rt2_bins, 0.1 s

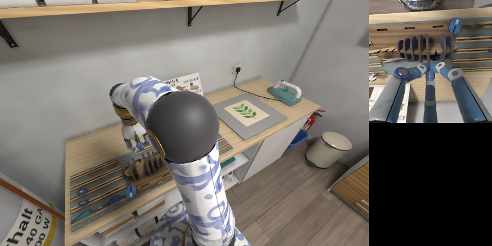R 449 76 229, 0 0 -100, 54 84 0, 0, tips 0 -8 147, 6 3 148, -6 3 148. Base. Camera 12 110 731, 64 -36 -68, -50 -87 0

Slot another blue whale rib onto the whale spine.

0 126 132 124 130 120 123 255 128 124 129 133 131 129 123 131 129 128 128 128
